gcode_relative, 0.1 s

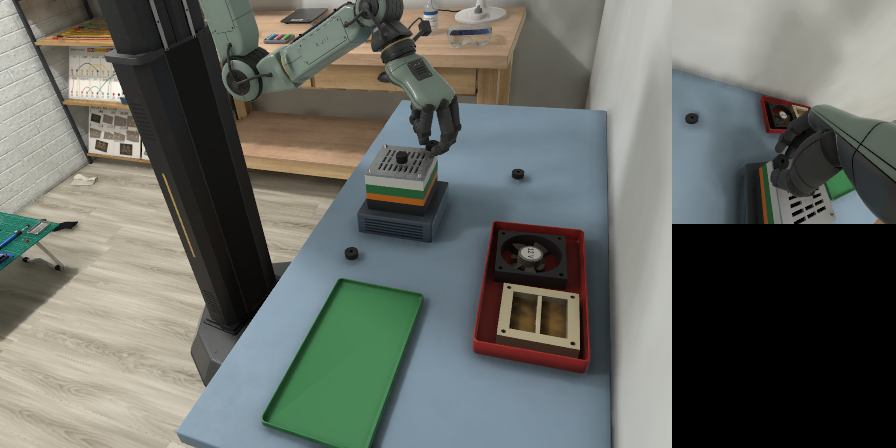R 552 -2 153, 0 0 -100, 88 -47 0, 27, tips 19 33 148, 31 78 150, 8 80 149, -14 52 67. Camera 876 -818 623, -46 66 -60, 86 50 -12

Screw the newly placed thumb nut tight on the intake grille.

G91 G1 X0.4 Y0.1 Z0.1 A-0.1 B0.3 C7.3 S28.4
M100 (ring) 0.0 1.0 2.0
